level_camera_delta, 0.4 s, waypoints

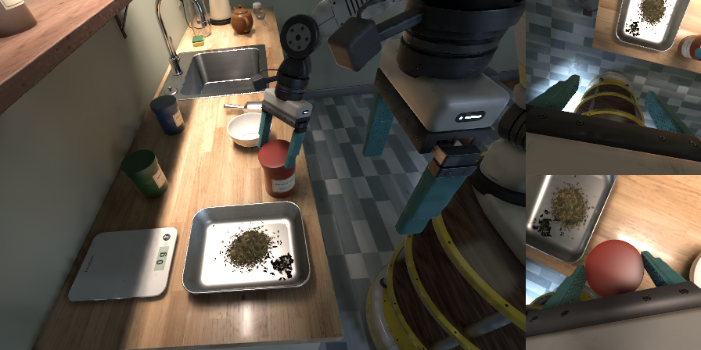R -6 435 480, -25 95 -21, -63 0 78, 91. L 132 245 208, 0 100 0, -3 0 100, 110. Camera 1487, -6 73 68, 100 9 0

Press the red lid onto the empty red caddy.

R505504504497500505490 L500500500
